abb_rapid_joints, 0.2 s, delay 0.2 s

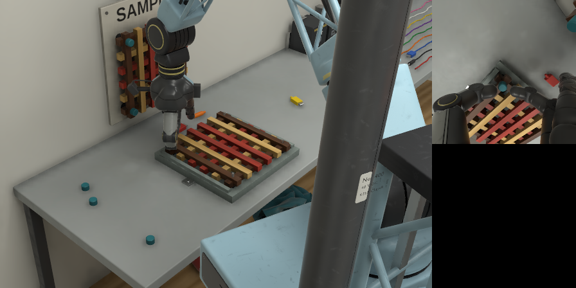R joints 5 43 11 106 -14 33 47, 702 36 895, -1 -1 -100, 85 -52 -1, 23, tips 0 -25 157, 30 114 166, 0 21 159, -30 113 167. Torso joints 559. Camera -377 513 1676, 73 -40 -56, -47 -88 2
MoveAbsJ [5.1,42.6,11.1,106.1,-14.4,33.4,46.5], vmax, fine, tool0;
g_MoveTo 23.0;
Set_thumb [0.0,-25.0,157.2];
Set_index [30.3,114.1,165.7];
Set_middle [0.0,21.3,159.3];
Set_ring [-30.3,113.1,166.7];
Set_torso [558.5];

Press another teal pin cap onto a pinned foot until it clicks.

MoveAbsJ [5.3,41.0,11.4,106.3,-13.9,34.7,46.2], vmax, fine, tool0;
g_MoveTo 28.0;
Set_thumb [0.0,-27.0,158.2];
Set_index [30.3,124.0,157.2];
Set_middle [0.0,23.7,160.3];
Set_ring [-30.3,123.4,158.2];
